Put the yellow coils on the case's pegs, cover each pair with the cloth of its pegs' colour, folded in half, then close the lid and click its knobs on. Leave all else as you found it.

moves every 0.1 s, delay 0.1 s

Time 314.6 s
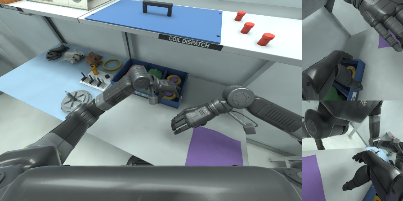C557 R537611286483599495406483472094t515493624i521601626m504602626r487602621l472601604e630575255 L523611329516599505406517471094t515508624i521399626m504399625r487398621l472401605e426601298 E500554

R495499496
hold
hold
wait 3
R498499500 L498500500
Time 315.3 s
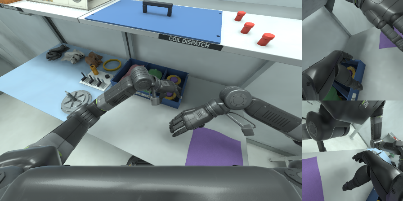C557 R536611285484599495406483471094t515493624i521601626m504602626r487602621l472601604e629576256 L524611328516599506406517471094t515508624i521399626m504399625r487398621l472401605e426602298 E500554

R497499500
hold
L499499500
hold
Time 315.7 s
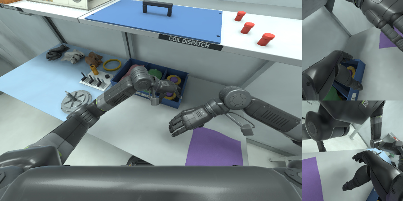C557 R536611285484599495406483471094t515493624i521601626m504602626r487602621l472601604e629576257 L524611328516599506406517471094t515508624i521399626m504399625r487398621l472401605e426602298 E500554

L499499500
B500500497
B500499489
B500498477
R500500499 B499496464
B499495451
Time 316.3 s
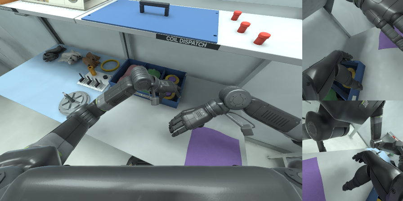C557 R536611285484599495406483471094t515493624i521601626m504602626r487602621l472601604e629576257 L524611329516599506406517471094t515508624i521399626m504399625r487398621l472401605e426602298 E500554

B499494441
B499494433
B498494427
B498493422
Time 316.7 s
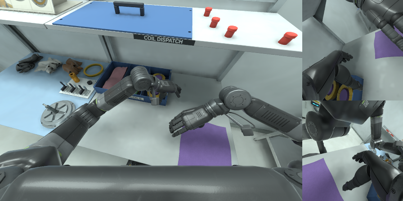C557 R536611285484599495406483471094t515493624i521601626m504602626r487602621l472601604e630576252 L524611328516599506406517471094t515508624i521399626m504399625r487398621l472401605e428602300 E500554

B498493420
B498492419
B498493421
B499493425
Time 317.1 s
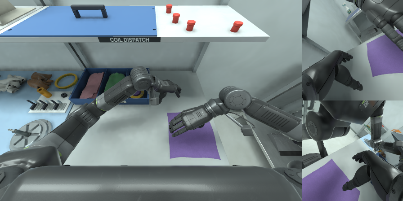C557 R536611285484599495406483471094t515493624i521601626m504602626r487602621l472601604e630576253 L524611329516599506406517471094t515508624i521399626m504399625r487398621l472401605e429602300 E500554

B499494431
B499494439
B499495448
B499496459
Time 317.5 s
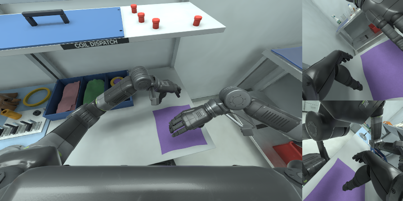C557 R536611285484599495406483471094t515493624i521601626m504602626r487602621l472601604e630576254 L523611329516599506406517471094t515508624i521399626m504399625r487398621l472401605e427602299 E500554

B499497472
B500499485
hold
hold
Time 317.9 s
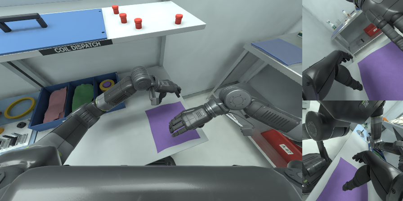C557 R536611285484599495406483471094t515493624i521601626m504602626r487602621l472601604e628576257 L523611329516599506406517471094t515508624i521399626m504399625r487398621l472401605e426602299 E500554

hold
hold
hold
hold
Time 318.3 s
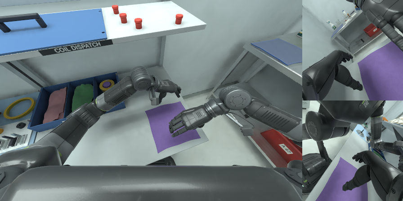C557 R536611285484599495406483471094t515493624i521601626m504602626r487602621l472601604e629576256 L524611329516599506406517471094t515508624i521399626m504399625r487398621l472401605e426602298 E500554

hold
hold
R498504500500500499500t500503501i500499501r500498500l500499501 L499504500500500501500t500498500i500502500m500502500r500502500l500499500
R498510499501500498500t500511502i500495501m500498500 L499510500499500502500t500491502
R498517499501500497500t500503501i500499501m500500499 L498517500499500503500t500498500i500499500
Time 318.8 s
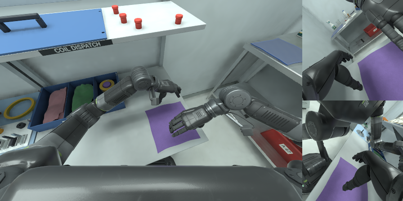C557 R536612285484599495406484471093t515494625i521601626m504602626r488601621l472600604e629577257 L523612329515599506406516471092t515506624i521400626m504399625r487399621l472401605e426602298 E500554

R497521499502499496500t500512502i500494501m500497500 L498522500498499504500t500495501i500501500m500502500
R496523500502499495500t501524501i500491501m500494501 L498525500498499504500t500503499i500501500m500501500
R496524500502499495500t501534499i499485501m500491501 L498525500498499504500
R496524500501500495500i500491500 L497524500499500504500m500499500
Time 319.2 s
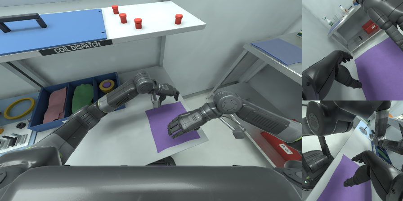C557 R535621285490599497405490469063t516514627i521586629m504597626r488600621l472600605e626582258 L523621329510599503405511470087t515503625i521401626m504401625r487400621l472400605e427604296 E500554

R496525499502500495500t499475497i501516496m500504499 L498525500498500505500
R497524499502499495500i501521496 L498525501498499505500
R497523499502499496500i501519496 L499524500499499504500
R498520500t500488498i500509497 L498520500499500503500
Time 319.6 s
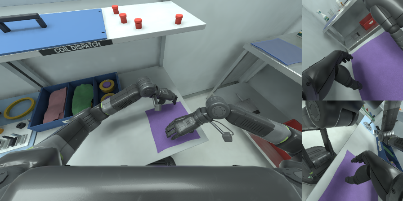C557 R534631285497600499405496468079t515501625i521592628m504598625r488600621l472600605e624586259 L522631329503600501405504469090t515505624i521401626m504401625r487400621l472400605e428606295 E500554

R498517499i500506498 L499517500
R499512500500500499500i500505498 L499512500500500501500
R499508500i500505498 L499508499
R499504500 L499503500
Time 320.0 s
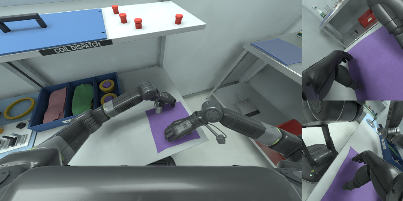C557 R534638285498600499405498468087t515495624i521595627m504599625r488600621l472600605e623589258 L522638329501600500405501469090t515505624i521401626m504401625r487400621l472400605e428607294 E500554

L499501500
hold
hold
hold
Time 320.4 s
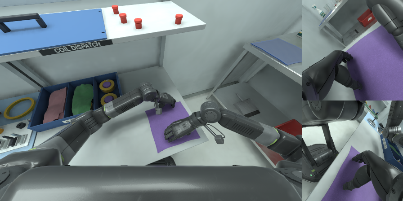C557 R534638285498600499405498468087t515495624i521595627m504599625r488600621l472600605e623589258 L522638329501600500405501469090t515505624i521401626m504401625r487400621l472400605e428607293 E500554

R499500500 L499500500
R500502500 L499502500
R499503500
R499502500 L499502500
R499501500 L499501500
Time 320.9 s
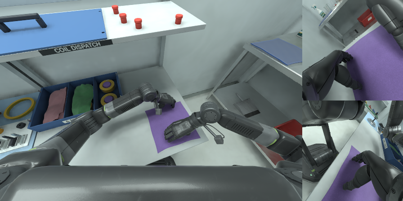C557 R534639285498600499405498468087t515495624i521595627m504599625r488600621l472600605e622589258 L522639329501600500405501469090t515505624i521401626m504401625r487400621l472400605e428608293 E500554

Ri500505498
Ri501505497
R499501500i501506496
Ri501505496
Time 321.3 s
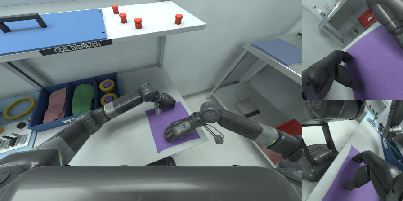C557 R534640285498600499405498468088t515495624i521597626m504599625r488600621l472600605e623589258 L522640329501600500405501469090t515505624i521401626m504400625r487400621l472400605e428608293 E500554

Ri500502499 Lt500501500
R500500500i500500501
hold
L499500500t501501500
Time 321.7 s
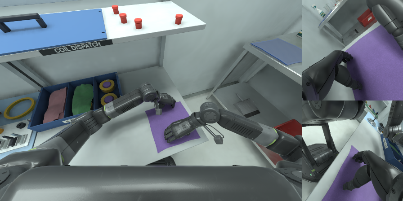C557 R534640285499600499405499468090t515495624i521601624m504599625r488600621l472600605e622589258 L522640329501600500405501469090t515505625i521401626m504400625r487400621l472400605e428608293 E500554

R499499500t500499500i500499501
hold
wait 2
Rt502508500i500495500m500493500r500492500l500494503
Rt502512500i500493500m500488500r500487500l500490504
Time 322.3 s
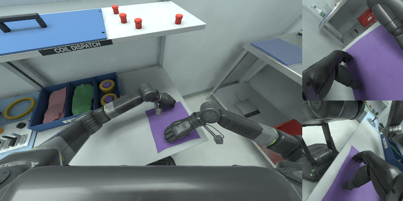C557 R534640285499600499405498468088t515495624i521598626m504598625r488598621l472599605e622589258 L522640329501600500405501469090t515505625i521401626m504400625r487400621l472400605e428608293 E500554

Ri500493500
Ri500492500
R499500499l500498501
hold
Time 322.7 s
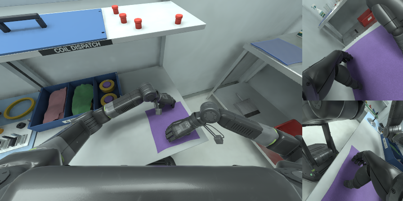C557 R534640285499600499405499468069t516504624i521588626m504587625r488587621l472590609e622589258 L522640329501600500405501469090t515505625i521401626m504401625r487400621l472400605e428608293 E500554

hold
Lt501501499
hold
Lm499500500
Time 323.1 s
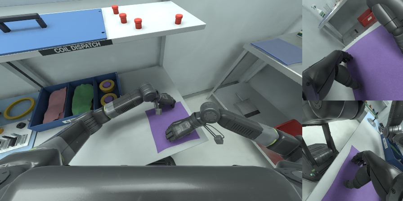C557 R534640285499600499405499468068t516504624i521587626m504587625r488587621l473589609e622589258 L522640329501600500405501469090t515506624i521401626m504400625r487400621l472400605e428608293 E500554

Lt500501500
hold
Lt499499501
Lt502487500i500507500m500513500r500513500l500510504
hold
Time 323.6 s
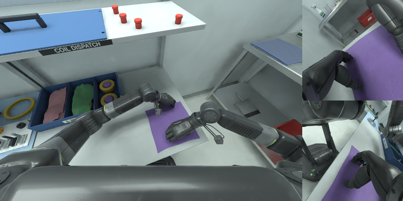C557 R534640285499600499405499468068t516504624i521587626m504587625r488587621l473589609e622589258 L522640329501600500405501469087t516505625i521403626m504402625r487403621l472402606e428608293 E500554

Li500507500
Li500506499
hold
hold
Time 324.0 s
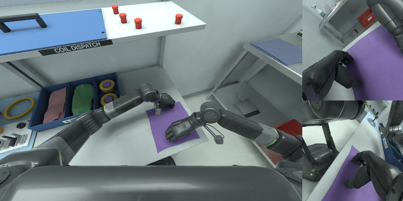C557 R534640285499600499405499468068t516504624i521587626m504587625r488587621l473589609e623589258 L522640329501600500405501469068t517495624i521413625m504411625r487413621l472410609e428608293 E500554

Li500501500
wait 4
R499499500
hold
hold
hold
Rt502509500i500492500m500492500r500492500l498502499
hold
hold
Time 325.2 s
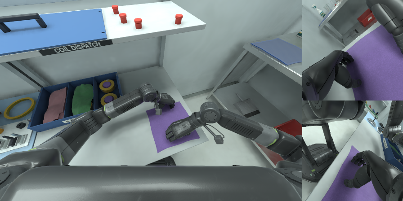C557 R534639285499600499405498468057t517509624i521581626m504581625r488581621l472588610e623589258 L522640329501600500405501469068t517495624i521413625m504411625r487413621l472410609e428608293 E500554

Rl498504498
hold
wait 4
Lt501491500i500508500m500510500r500508500l500505501
hold
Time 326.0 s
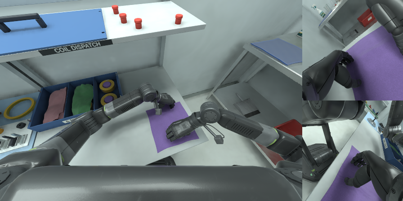C557 R534639285499600499405498468052t518512624i521579626m504579625r488580621l471589609e623589258 L522640329501600500405501469065t517494624i521415625m504413625r487414621l472411609e428608293 E500554

hold
Lm500504500l500504500
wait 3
Lt500497501
hold
hold
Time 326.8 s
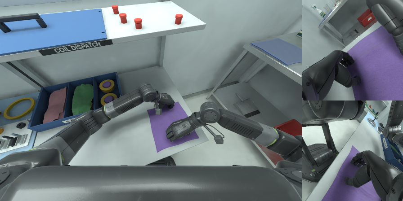C557 R534639285499600499405498468052t518513624i521579626m504579625r488580621l471589609e623589258 L522639329501600500405501469053t518488625i521421625m504420625r487420621l472418610e428608293 E500554

hold
Ri500516500m500517500r500516500l501508497
Rr500517500
Ri500514499
Rm500504500
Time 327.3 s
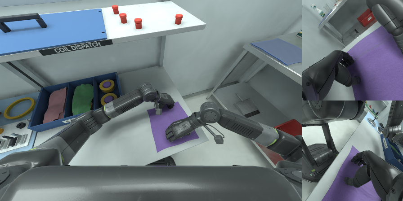C557 R534639285499600499405498468064t518513624i521591626m504592626r488592622l472594607e623589258 L522639329501600500405501469053t518488625i521421625m504420625r487420621l472418610e428608293 E500554

hold
hold
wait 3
R498500500501500499500
R498500500501500498500
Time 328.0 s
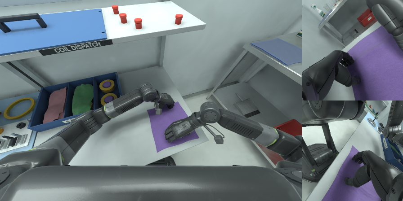C557 R534639285499600499405499468068t518513624i521596625m504596626r488596621l472597606e623589258 L522639329501600500405501469053t518488625i521421625m504420625r487420621l472418610e428608293 E500554

R498500500501500498500
R499500500
hold
hold
Ri500490500m500492500r500491500l501493503
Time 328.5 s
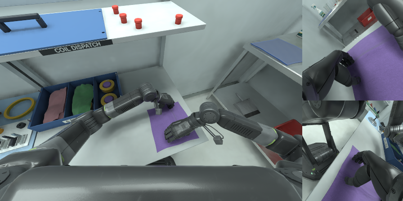C557 R534639285500600500405500468067t518514624i521596625m504595625r488596621l472597606e622590258 L522639329501600500405501469052t518488625i521421625m504420625r487420621l472418610e428608293 E500554

Ri500487500m500488500r500487500l499494502
hold
Rl499497501
Rl501495501
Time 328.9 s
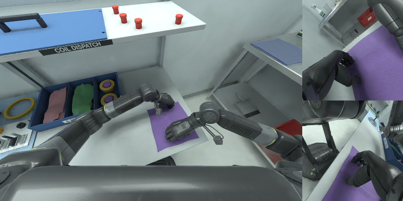C557 R534639285500600500405500468056t518514624i521584625m504587625r488584621l471590609e622590258 L522639329501600500405501469052t518488625i521421625m504420625r487420621l472418610e428608293 E500554

hold
hold
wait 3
R500500500500500500500
hold
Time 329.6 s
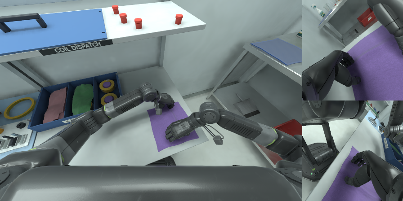C557 R534639285500600500405500468056t519514624i521583625m504586625r488584621l473585610e622590258 L522639329501600500405501469052t518488625i521421625m504420625r487420621l472418610e428608293 E500554

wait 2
Rt500506500i500493500m500493500r500493500l499496500
Rt501507500i500488500m500485500r500488500l499493500
Rl499493500
Rl501493499
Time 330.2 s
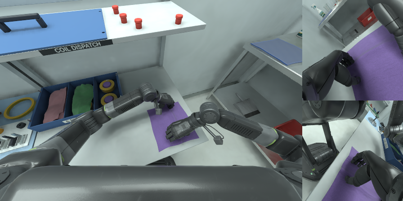C557 R534639285500600500405500468046t519518624i521577625m504582626r488578622l472581610e622590258 L522639329501600500405501469052t518488625i521421625m504420625r487420621l472418610e428608293 E500554

hold
hold
Rl500499500
hold
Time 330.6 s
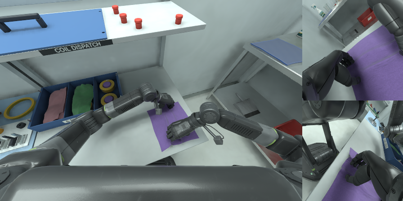C557 R534639285500600500405500468037t519521624i521572625m504573626r488572622l473574609e622590258 L522639329501600500405501469052t518488625i521421625m504420625r487420621l472418610e428608293 E500554

hold
Lt500497500i500501500r500501500
Lt501488500i500511500m500511500r500511500l500510500
hold
Lr500508500l500509500
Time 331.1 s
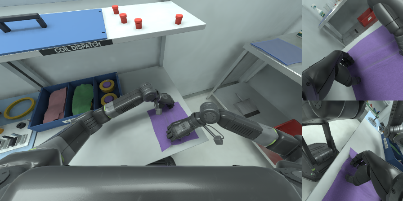C557 R534639285500600500405500468037t519521624i521572625m504573626r488572622l473574609e622589258 L522639329501600500405501469045t518485625i521426625m504425626r487426621l472423610e428608293 E500554

hold
L500501500i500502500
hold
hold
hold
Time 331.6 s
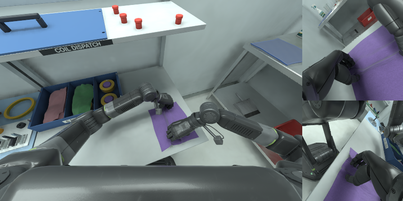C557 R534639285500600500405500468036t519521624i521572625m504573626r488572622l473574609e622590258 L522639329501600500405501469034t518480625i521430626m504431625r487431621l472429610e428608293 E500554

hold
Rt499493500
hold
hold
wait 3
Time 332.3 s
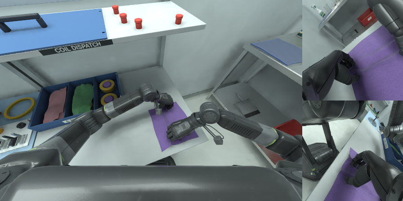C557 R534639285500600500405500468043t518514624i521572625m504573626r488572622l473574609e622590258 L522639329501600500405501469034t518480625i521430626m504431625r487431621l472429610e428608293 E500554

hold
hold
hold
R500500501499501501500 L500501500500500500500
L500500500499500501500
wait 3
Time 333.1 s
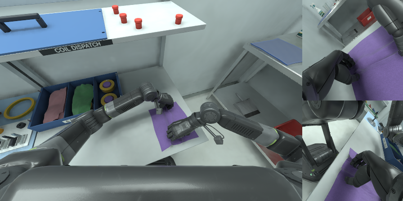C557 R534639285499600499405499469042t518515624i521572625m504572626r488572622l473574609e623589258 L522639329500600499405500469031t518477625i521431626m504431625r487431621l472429610e429607294 E500554

Rt501511500i500494500m500494499r500495500l500495500
hold
Rm500495500
hold
hold
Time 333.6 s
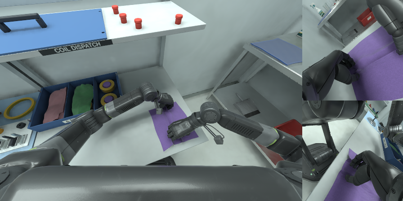C557 R534639286499600500405499469030t519522625i521566625m504567625r488567622l473569609e622589258 L522639329500600499405500469031t519477625i521431625m504431625r487431621l472429610e429607294 E500554

R498500499500499501500
hold
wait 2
Lt501492500i500506500m500505500r500505500l500505500
hold
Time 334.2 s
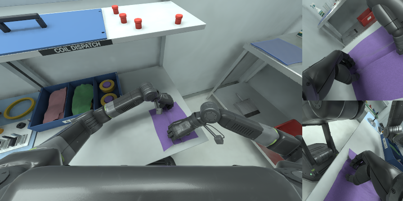C557 R534639286499600500405499468028t519523625i521566625m504567625r488567622l473569609e623589258 L522639329500600499405500469031t519477625i521431625m504431625r487431621l472429610e429607294 E500554

hold
hold
hold
hold
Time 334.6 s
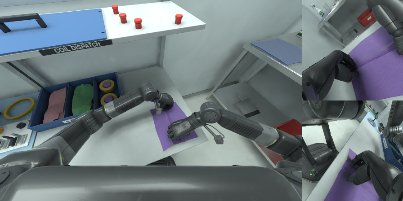C557 R534639286499600500405499468028t519523625i521566625m504567625r488567621l473569609e622589258 L522639329500600499405500469019t520469625i521434626m504436625r488436621l472434610e429607294 E500554

hold
hold
hold
Rt499487500
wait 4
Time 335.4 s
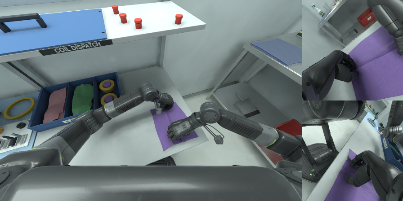C557 R534639285499600500405498468038t518513625i521566625m504566625r488567621l473569609e623589258 L522639329500600499405500469019t520469625i521434626m504436625r488436621l472434610e429607294 E500554

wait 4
R500500500500500501500
R500500500499500502500
hold
hold
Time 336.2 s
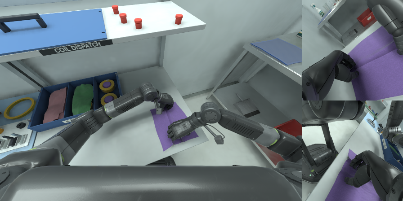C557 R534639285497600499405497468038t518513625i521566625m504566625r488567621l473569609e623589257 L522639329500600499405500469019t519469625i521434626m504436625r488436621l472434610e429607294 E500554

hold
Rt501509500
hold
hold
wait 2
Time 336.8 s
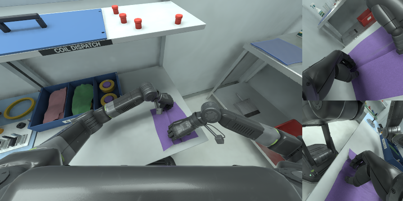C557 R534639286497600499405497468035t518517625i521566625m504566626r488567621l473569609e623589257 L522639329500600499405500469019t519469625i521435626m504436625r488436621l472434610e429607294 E500554

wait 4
R498500499500500500500
hold
hold
hold
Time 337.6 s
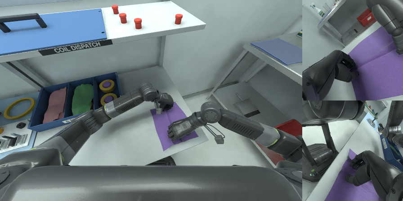C557 R534639285498600499405498468032t518519625i521566625m504566626r488567622l473569609e623589258 L522639329500600499405500469019t520469625i521435626m504436625r488436621l472434610e429607294 E500554

Rt501508500
Rt501511500
hold
hold
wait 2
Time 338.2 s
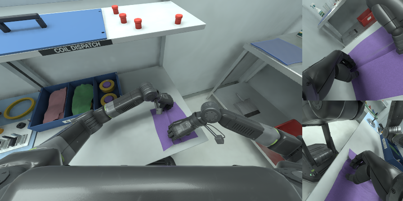C557 R534639286498600499405498468026t519525626i521566625m504566626r488567621l473569609e623589258 L522639329500600499405500469019t520469625i521435626m504436625r488436621l472434610e428607294 E500554

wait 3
R498499499500500500500
R499497500
R503497502
R508497503
R511498504
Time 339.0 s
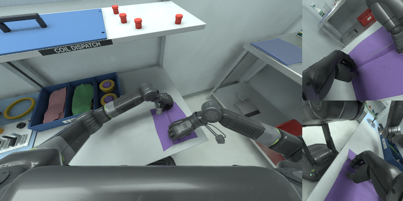C557 R536638286498600499405498468022t519529625i521566625m504566626r488567622l473569609e624587257 L522639329500600499405500469019t520469625i521435626m504436625r488436621l472434610e429607294 E500554

R511498504
R507499503
hold
R500500500500500499500
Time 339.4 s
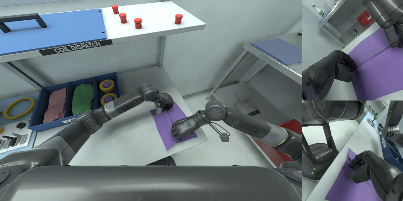C557 R539638287498600499405498468022t519529625i521566625m504566626r488567621l473569609e625585256 L522639329500600499405500469018t520469625i521435626m504436625r488436621l472434610e429607294 E500554

hold
hold
Rt501503500i500508500m500509500r500509500l500509500
Ri500519501m500517501r500519501l503508501
Ri500521501m500517501r500520501l502508501
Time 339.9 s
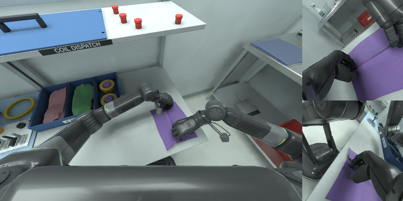C557 R539638287498600499405498468023t520530625i521567625m504568626r488568622l473571609e625585256 L522639329500600499405500469018t520469625i521435626m504436625r488436621l472434610e429607294 E500554

Ri500518500m500518500r500517500l501506500
Rm500511499l499507500
Rr500505499l499507500
Rl499506500
